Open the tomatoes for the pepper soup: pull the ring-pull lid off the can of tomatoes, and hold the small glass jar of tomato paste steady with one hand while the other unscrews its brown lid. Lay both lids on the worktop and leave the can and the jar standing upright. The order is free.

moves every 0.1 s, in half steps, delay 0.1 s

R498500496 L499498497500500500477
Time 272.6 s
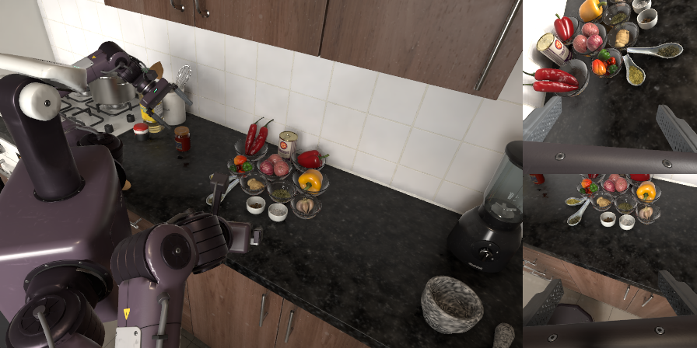C537 R493626366514567573599493488110e480617250 L440644514573567488449543425110e347611459

L493504503497496498500
R499498497 L485516514491490495500
L477526526486482492500
L472534535482476491500
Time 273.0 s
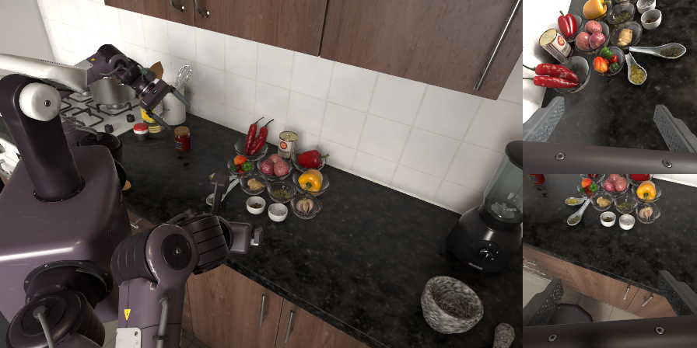C537 R493626366514567573599493488110e480617250 L438647517576565489454540421097e346613459

L467538539478474489500
L467540539479474488500
L467542539479474488500
L467540539478474489500
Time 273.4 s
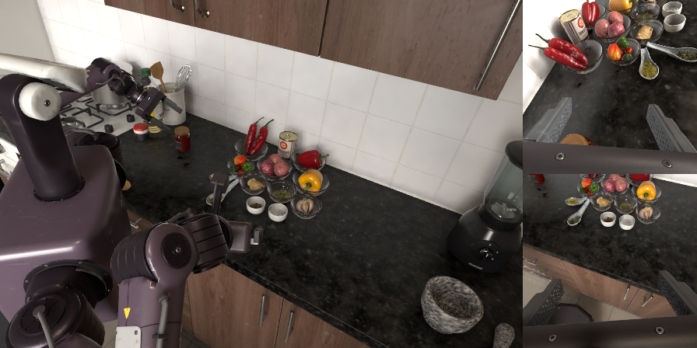C537 R493626366514567573599493488110e480617250 L431657527583555496477528407087e345622457

L466540541478474489500
L468540542478474489500e503538502
L467540539478474489500e504540500
L467540539480474490500e504536500
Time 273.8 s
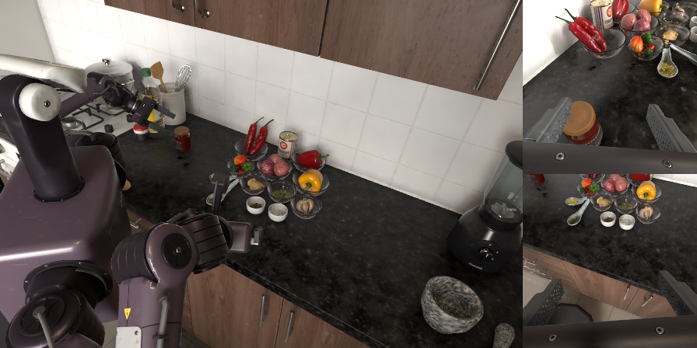C537 R493626366514567573599493488110e480617250 L425665535587549502495514401087e345627458

L470536535482476491500e506534501
R498500496 L475528530485480491500e505528503
L485516517490488494500
L492506505
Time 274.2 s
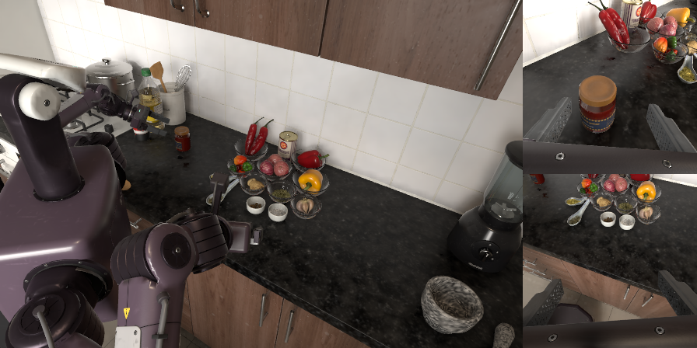C537 R493626366514567573599493488110e480617250 L419673543589544511512501401087e346635458

hold
hold
L499496497
hold
hold
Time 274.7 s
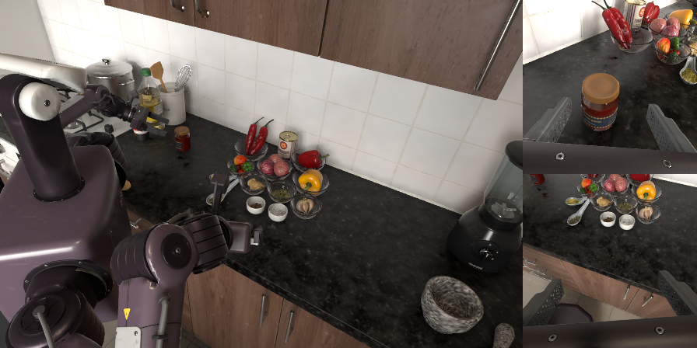C537 R493626366514567573599493488110e480617250 L419673543589544511512500401087e346635458

L498494496
hold
hold
hold
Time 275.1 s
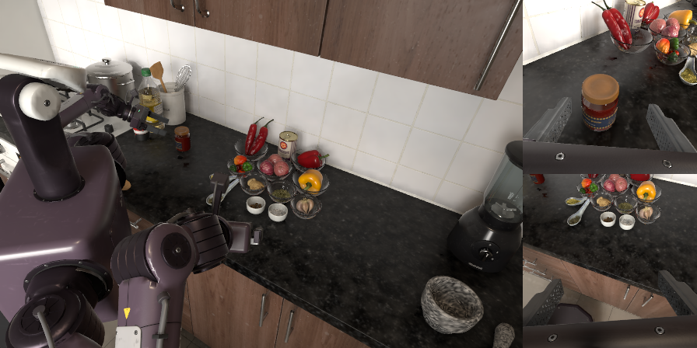C537 R493626366514567573599493488110e480617250 L419673543589544511512500401087e346635458

L504512500501494494497
L512526503503488488500
L519538507504484481500
L524544510506480478500e505570468
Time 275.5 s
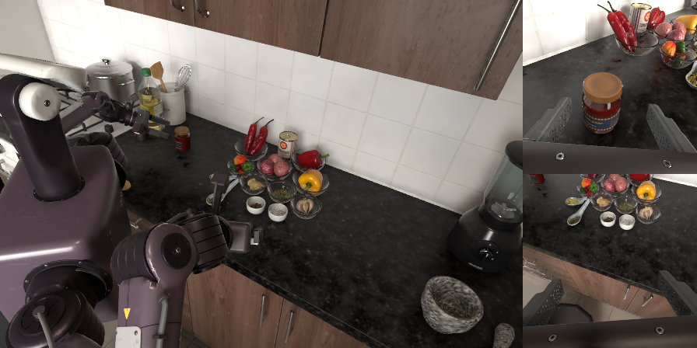C537 R493626366514567573599493488110e480617250 L421677544591538517518500402086e346640456

L528538512505482480500e494518475
L525528508505488484500e490488489
L524522503503492488500e500502500
L531516507503496488500e511518509
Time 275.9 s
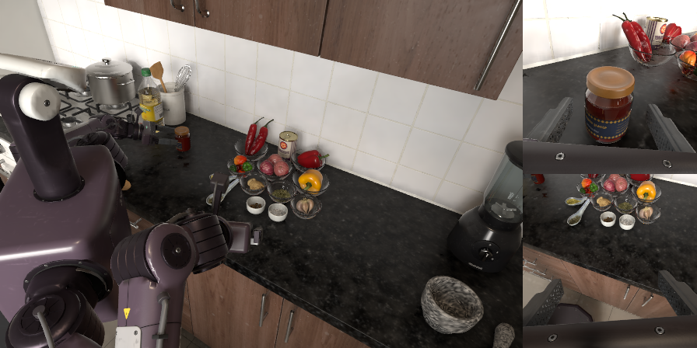C537 R493626366514567573599493488110e480617250 L427685546593525528529500404084e345646452

L538514511503498490500
L534510509503500495500
L525506505502500497500
hold
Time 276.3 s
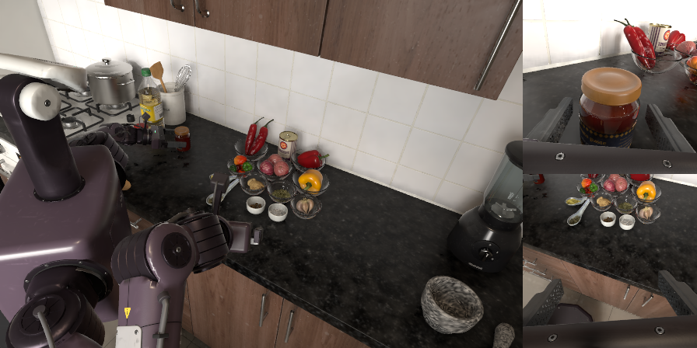C537 R493626366514567573599493488110e480617250 L434688549594518529530500404084e348650454

L501498498501500498500
hold
L499498497500500500460
L499498497500500500460
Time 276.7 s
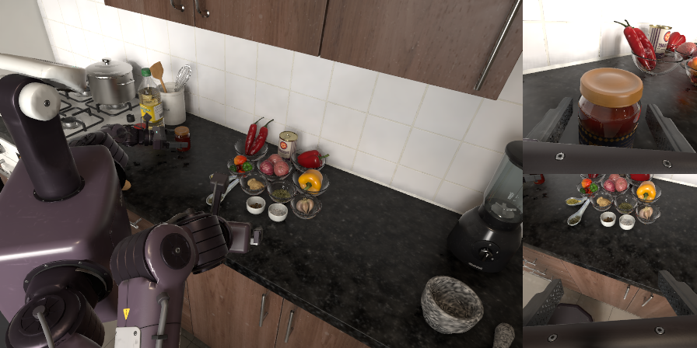C537 R493626366514567573599493488110e480617250 L435688549594517529530500404084e349651455

L499498497500500500460
L497496498500500500460
L497496498500500500460
L498496496500500500490
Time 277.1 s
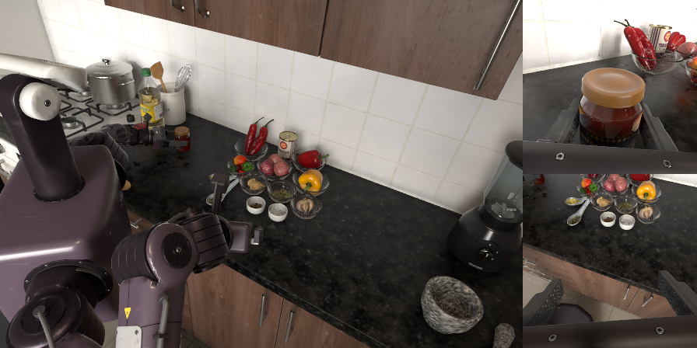C537 R493626366514567573599493488110e480617250 L435689549594518529530500404061e349651455

L499496497500500500490
L499496497501500498490
hold
hold
L499498497500500500500
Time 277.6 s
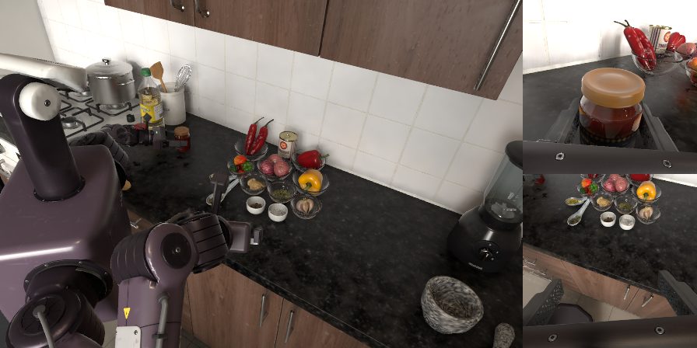C537 R493626366514567573599493488110e480617250 L435689549594517529530500404061e349651455

hold
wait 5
L501472491
R498500499500502500466 L503450479500502500500
R502504504498508503500 L515456444502510501500e477472477
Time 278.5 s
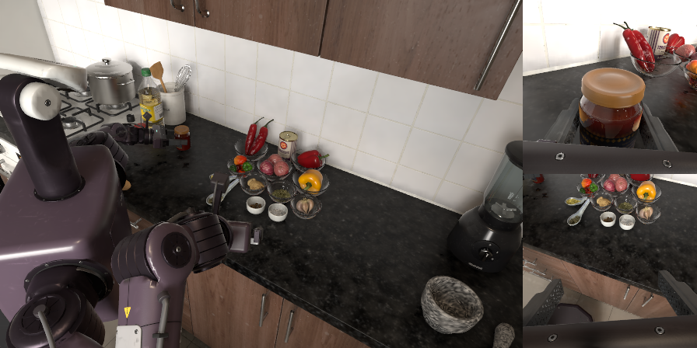C537 R493626367514567573599493488110e480617250 L436685548594518529530500404061e349651454

R508512510498516508500 L526478406501518498500e470442480
R514518520495526513500 L531490390501522498500e470418487
R515522525492532516500e544462547 L531496386501522498500e480416495
R516522528491532515500e532446545 L532500388498520499500e490428497
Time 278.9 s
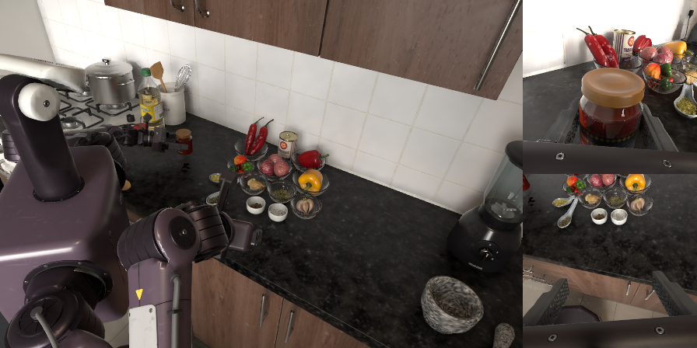C537 R496630371520572567595502470082e489613258 L443681525597518515515501401061e342634450

R514522527491532515500e526444546 L530498387498522499500e495440497
R513522524492534516500e521444550 L530496387501522498500e500442504
R515522525494534515500e517442550 L530496387501522498500e509436517
R515522525494534515500e511440551 L530498387500522500500e519430530
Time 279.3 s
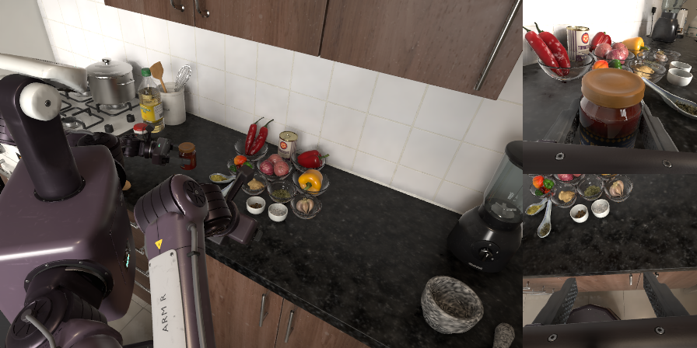C537 R499635377525578558586509449076e493603266 L449681504598517501501500400061e341624450

R515522525492534516500e508440553 L530498387500522500500e529430541
R515522525492534516500e504440556 L529498389501522498500e541436548
R512522526492532516500e498442557 L529498389501522498500e549444555
R512522526492532516500e495444560 L532496388498520499500e548460552
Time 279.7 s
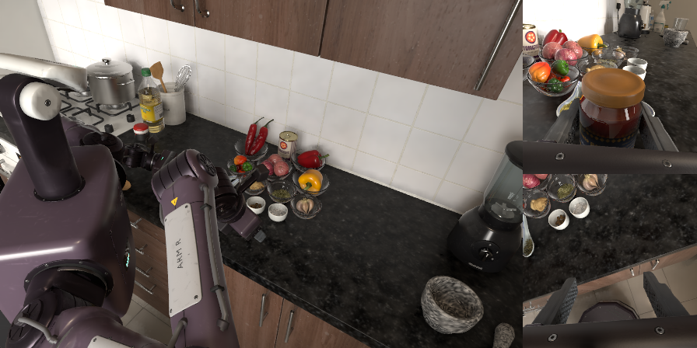C537 R503640383529584545568515429076e495590278 L456681480597518485485500401061e347608458

R513522524492534516500e499456564 L533496390498520499500e536480540
R513522524492534516500e502468567 L539496393500520500500e530502536
R511522525492532516500e498470566 L548496396501520498500e530516539
R511522525492532516500e499478567 L561498406500516500500e537532548
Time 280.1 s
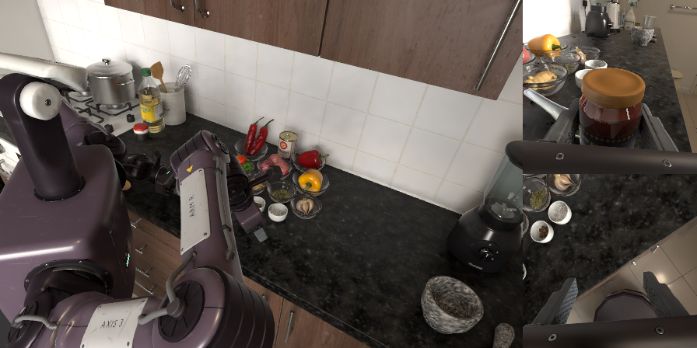C537 R506645390527591533546518413076e494580291 L465681457594517471471500404061e355603468

R512520526491534515500e497480568 L570498414500514500500e543544553
R512522526491534515500e494480569 L575496421500512500500
R511522528492532516500e498492566 L579496426500510500500
R510520527494532515500e500498566 L581496427502510501500
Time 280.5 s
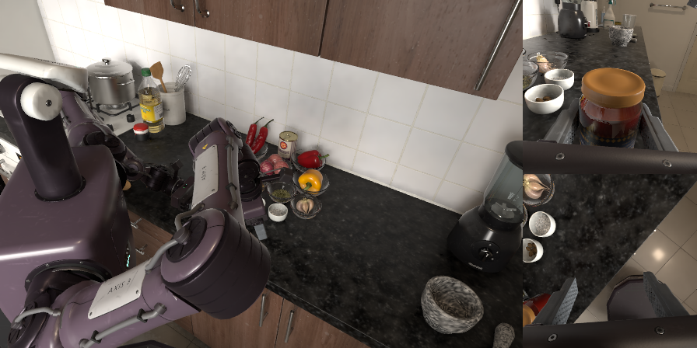C537 R509651396522596520520515403076e493575306 L481681439591517462461500408061e365612479

R511520525492534516500e493496566 L583496428503510499500
R511520525492534516500e493500566 L583496428501510498500
R510522527492532516500e490504567 L583498428500510500500
R508522526492532516500e488506567 L584496429500510500500
